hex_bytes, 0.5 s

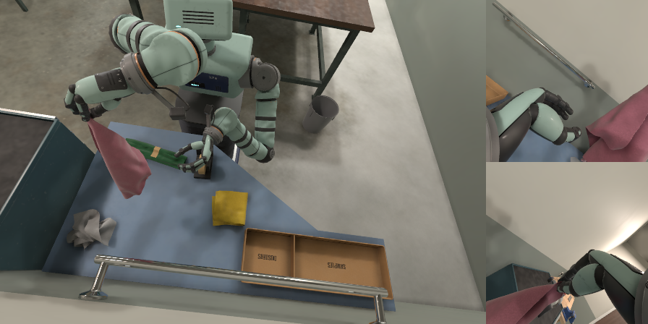R -243 349 245, -60 79 -7, -69 -56 -45, 0, tips 11 33 105, 16 40 105, 4 41 106. L -115 586 279, -92 5 -39, -39 0 92, 24, tips 12 -21 104, 18 -58 105, 4 -58 105. Base. Camera 875, 10 90 43, 99 -11 0

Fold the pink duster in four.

800800800800800800FFF800800800800800800800800800800800800800800800B41800800800800800800800800800800800800
